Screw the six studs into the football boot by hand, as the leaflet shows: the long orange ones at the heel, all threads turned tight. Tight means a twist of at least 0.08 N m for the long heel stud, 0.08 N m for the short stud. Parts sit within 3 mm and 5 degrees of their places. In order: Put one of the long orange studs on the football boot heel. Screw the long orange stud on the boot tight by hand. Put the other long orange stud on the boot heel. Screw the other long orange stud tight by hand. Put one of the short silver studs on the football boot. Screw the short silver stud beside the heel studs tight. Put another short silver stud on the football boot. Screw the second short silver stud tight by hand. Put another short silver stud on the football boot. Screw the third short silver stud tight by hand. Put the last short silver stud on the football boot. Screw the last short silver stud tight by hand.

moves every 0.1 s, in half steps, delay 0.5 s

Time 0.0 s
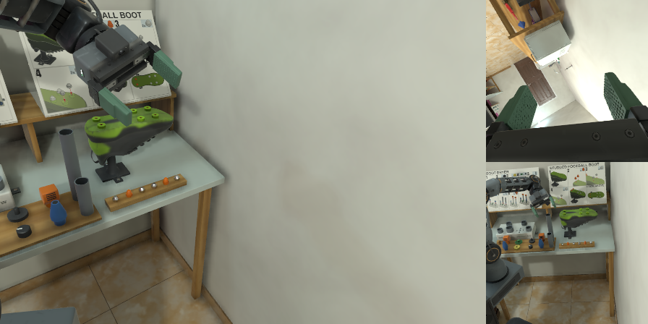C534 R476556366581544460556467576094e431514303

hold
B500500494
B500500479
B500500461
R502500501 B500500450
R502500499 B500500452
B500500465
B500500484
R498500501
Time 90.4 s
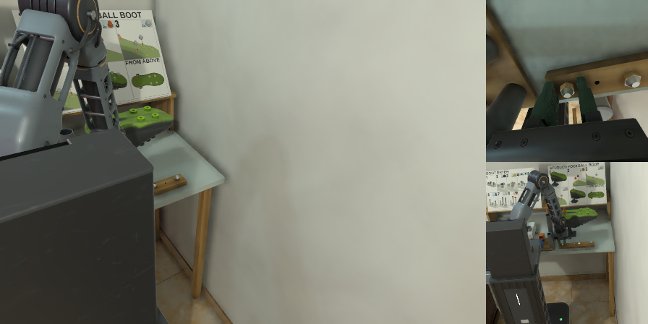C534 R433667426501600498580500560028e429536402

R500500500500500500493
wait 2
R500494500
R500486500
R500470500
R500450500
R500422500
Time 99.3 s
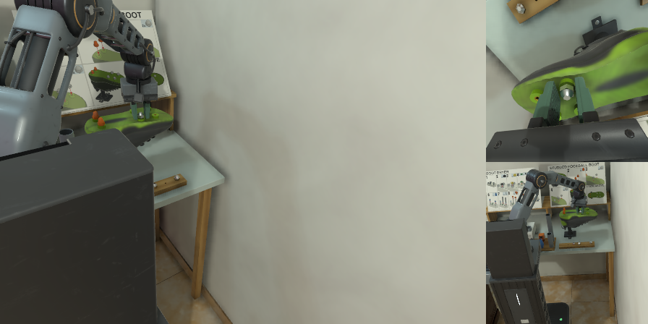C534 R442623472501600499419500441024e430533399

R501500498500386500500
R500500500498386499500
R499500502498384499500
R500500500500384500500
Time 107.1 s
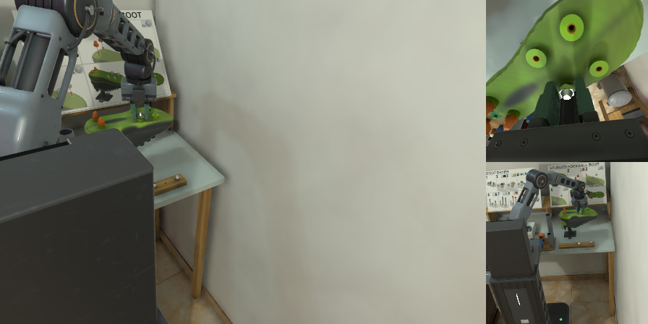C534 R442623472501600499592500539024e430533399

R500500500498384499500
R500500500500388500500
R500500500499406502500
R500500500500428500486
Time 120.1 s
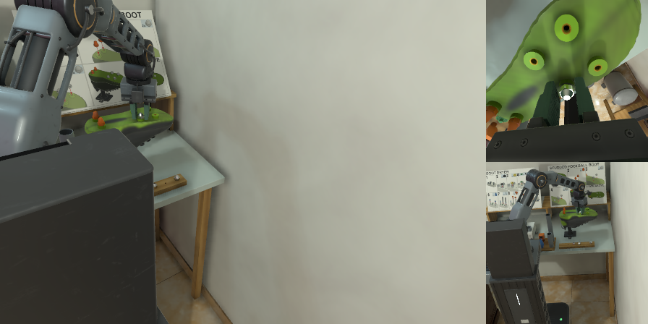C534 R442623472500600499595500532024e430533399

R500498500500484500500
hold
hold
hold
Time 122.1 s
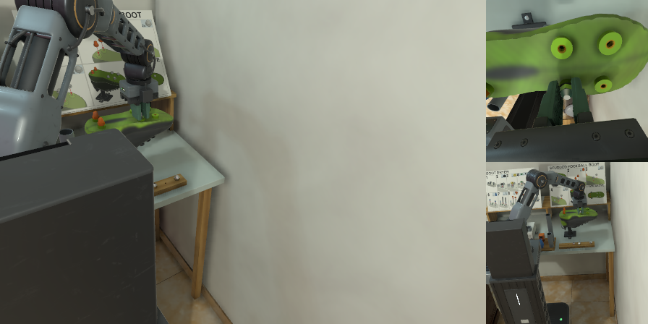C534 R442623472501600498584500554016e430533399

R499498502500608500500
R499498502502608501500
R500498500502608499500
R500498500502608499500
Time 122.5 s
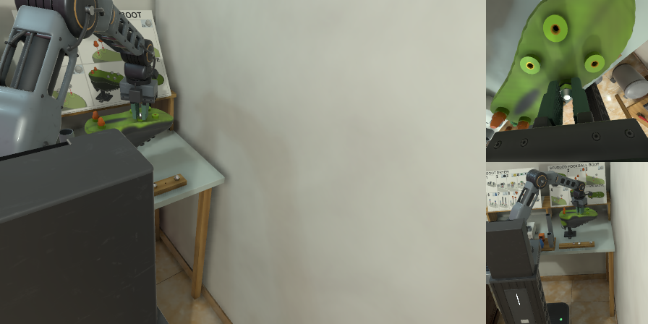C534 R442623472501600499598499479016e430533399

R500498500500606500500
R500498500500606500500
R500498500502608501500
R500498500502608501500
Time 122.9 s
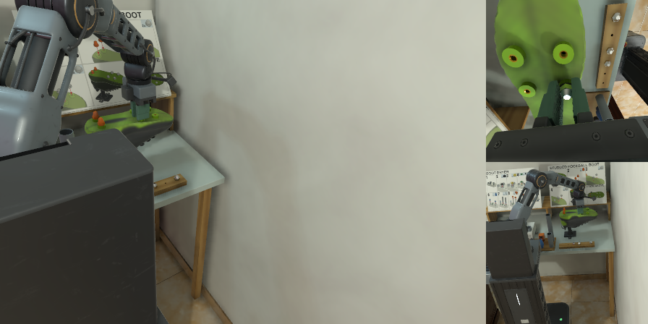C534 R442623472501600499555499417016e430533399

R500498500501606498500
R500498500501596498500
R500498500500582500500
R500498500502566501500
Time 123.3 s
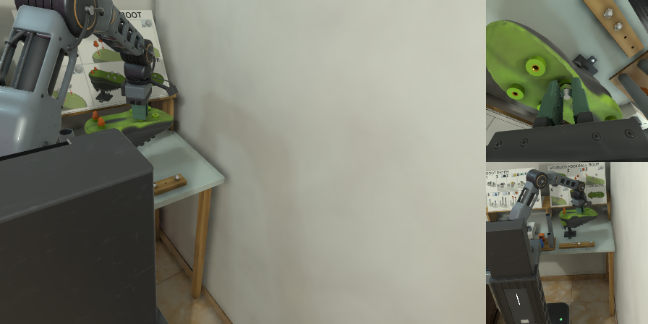C534 R442623472501600499482499402016e430533399

R500498500500550500500
R500498500500530500500
hold
hold
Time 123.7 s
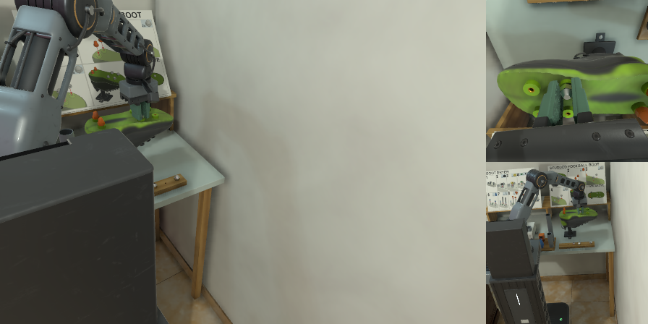C534 R442623472501600499422500438016e430533399

R500498500500502500510
R500498500500502500507
hold
hold
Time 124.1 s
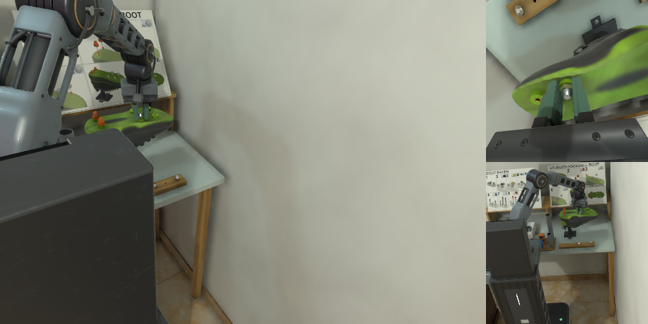C534 R442623472500600499407500463017e430533399

hold
hold
hold
hold
hold
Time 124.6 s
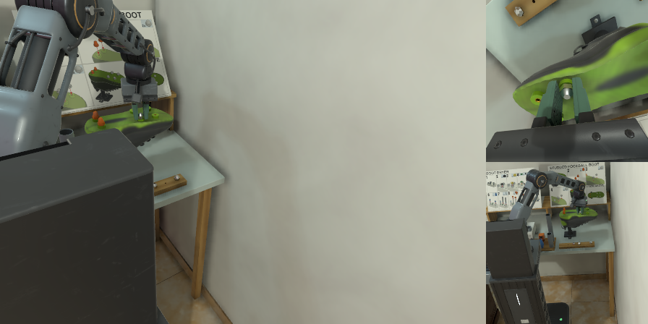C534 R442623473500600499407500464026e430533399

hold
R501502498
hold
R500500500
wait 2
R500492500500498500500
R501484496500492500504
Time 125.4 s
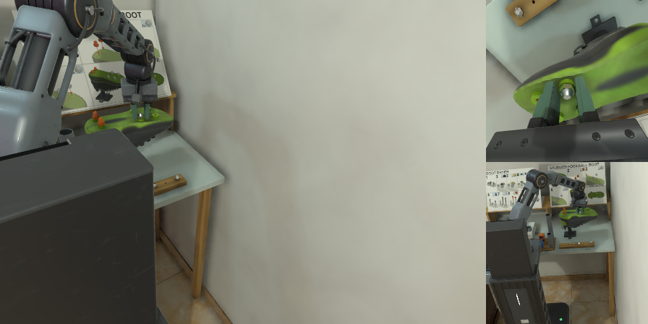C534 R442623472500600499407500464024e430533399

R502470484500466500500
R507464469500436500500
R508470455500414500500
R510482447500404500500
R510494447498398499500
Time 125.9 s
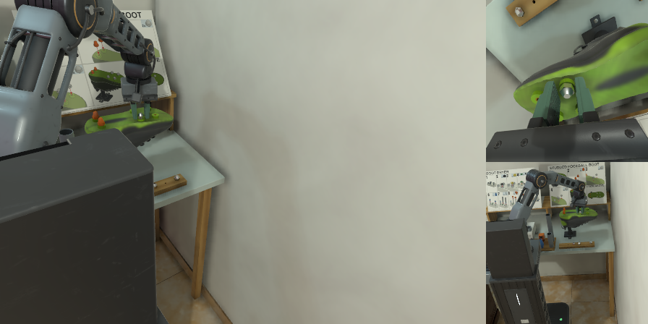C534 R442622472500600499407500462024e430532398

R512498449498398499500
R511500451498398499500
R510502449498396499500
R510508449498396499500
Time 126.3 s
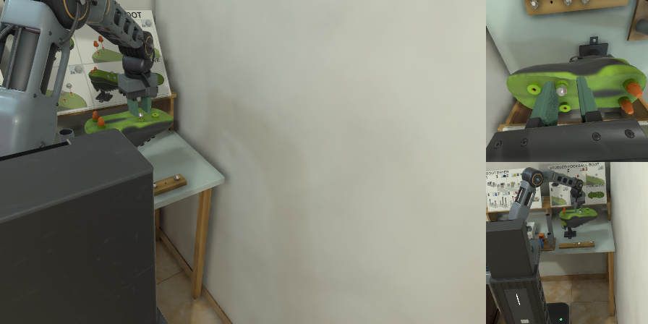C534 R443616464501600499442500419028e430526390

R509514451498396501500
R511524453498396501500
R510534457500400500500
R508554463500408500500
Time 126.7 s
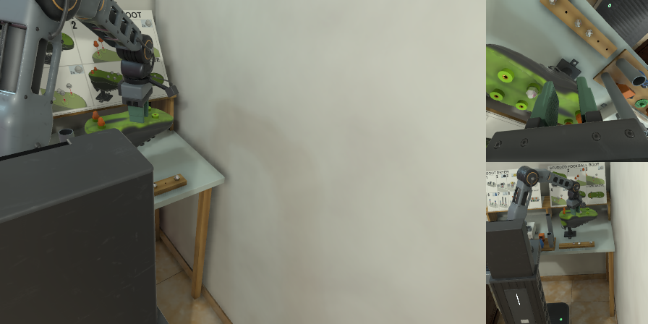C534 R446616453501600499512499401028e430522382

R507574469498424499500
R505598481498454499500
R502612492
R501612498
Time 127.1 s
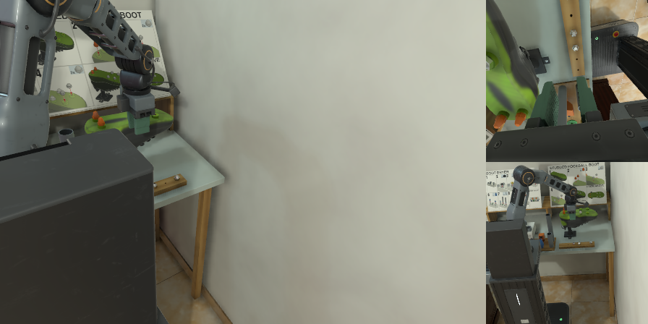C534 R447619444501600499570499428028e430520378

R500602500
R500574500
R500546500
R500520500
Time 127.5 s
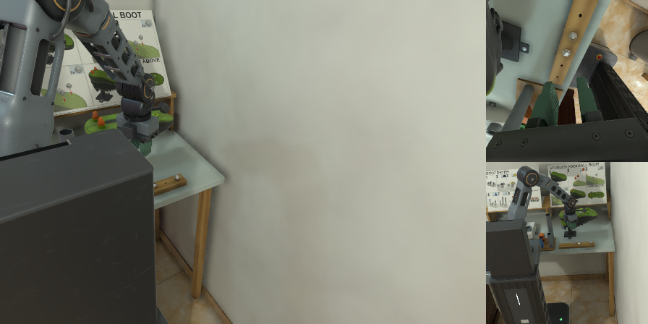C534 R449639439501600499594499466028e433525386

hold
hold
hold
R500510500
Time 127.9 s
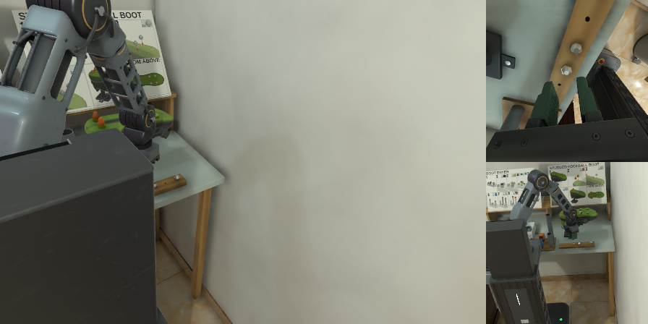C534 R449656439501600499594499466028e436533397

R500520500
R499530502
R499534502
R498536499
R500532500500500500481
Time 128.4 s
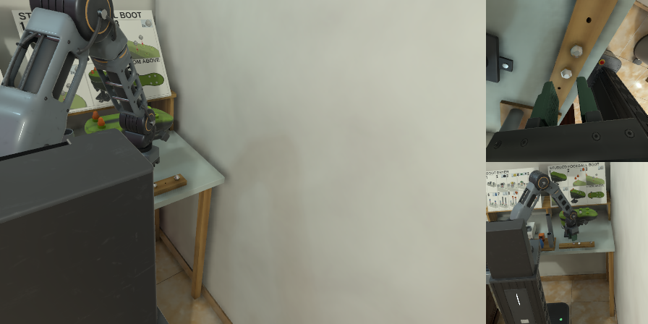C534 R449657439501600499594499465028e437533398

R500524500
R500516500
hold
hold
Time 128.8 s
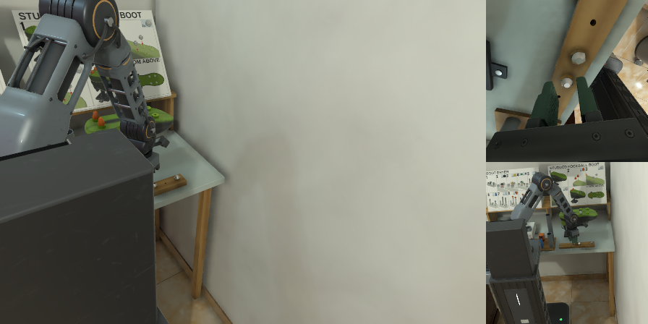C534 R449663439501600499594499465028e438537401

hold
hold
hold
R500496500
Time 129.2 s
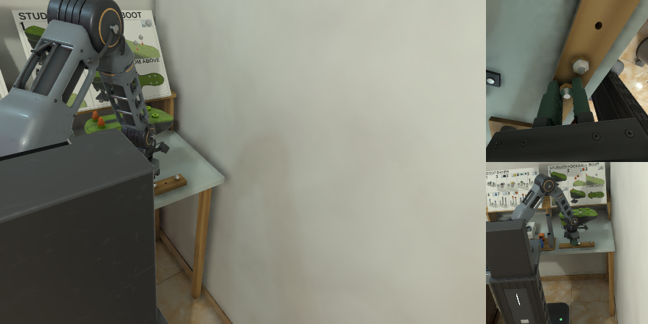C534 R449667439501600499594499465016e438540405

R500488500
R500468500
R500446500
R498418499
R498396499
R500382500
R500378500500496500500
R499382504500486500500
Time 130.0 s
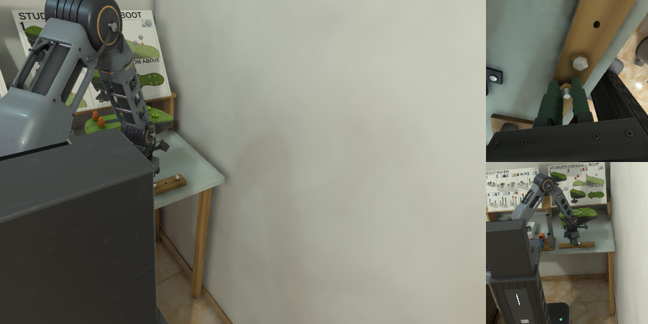C534 R449663439501600499594499465016e437536401

R496390507498472499500
R493408519498442501500
R490428530498414501500
R487448540498400499500
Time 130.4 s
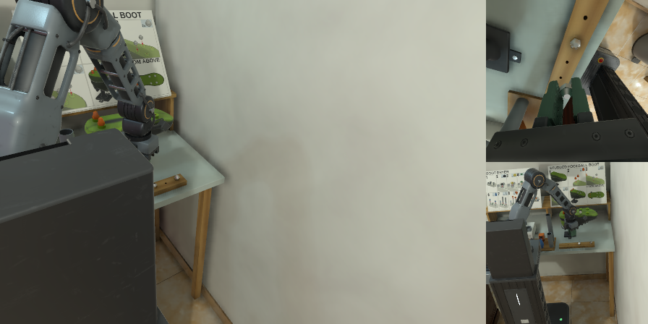C534 R448641439501600499594499466016e433524385

R485464546500396500500
R484478550499396502500
R484488552499396502500
R482494551500396500500
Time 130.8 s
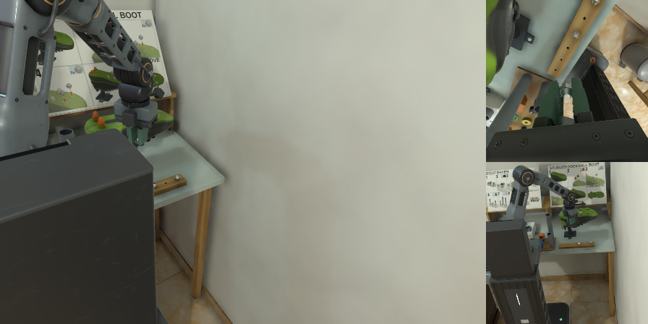C534 R448622441501600499599499487016e430519377

R482498551500396500500
R482500551500396500500
R482500551500396500500
R482500551500396500500
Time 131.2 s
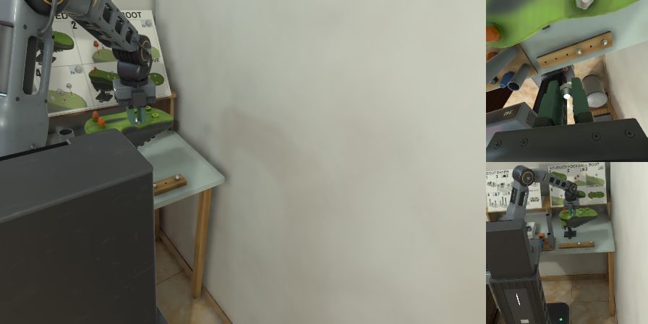C534 R445613450500600499582500557016e429520379

R482500551499398502500
R481500555499398502500
R480502557500398500500
R480508557502404501500
